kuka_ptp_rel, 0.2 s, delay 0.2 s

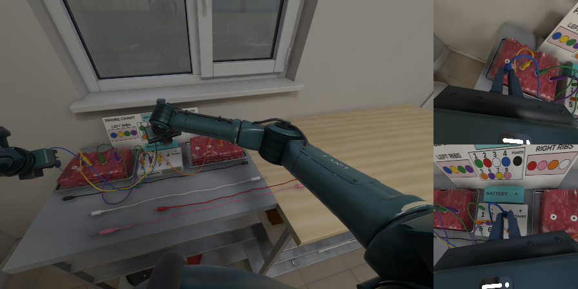R joints 77 4 -79 68 44 -68 52, 639 58 144, 62 17 -77, 26 -97 0, 11. L joints 102 64 -118 93 57 -41 58, 605 415 132, 68 12 -72, 17 -99 0, 11. Torso joints 375. Base. Head -14 39. Camera 113 -21 514, 75 -19 -63, -25 -97 0

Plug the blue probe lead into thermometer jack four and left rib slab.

R: PTP_REL {A1 -1.85, A2 -1.45, A3 -0.35, A4 -4.15, A5 -0.93, A6 3.19, A7 -1.22}
R: GRIP(0.0)
L: PTP_REL {A1 -1.63, A2 -2.61, A3 0.46, A4 -4.27, A5 1.91, A6 1.44, A7 -1.66}
L: GRIP(0.0)
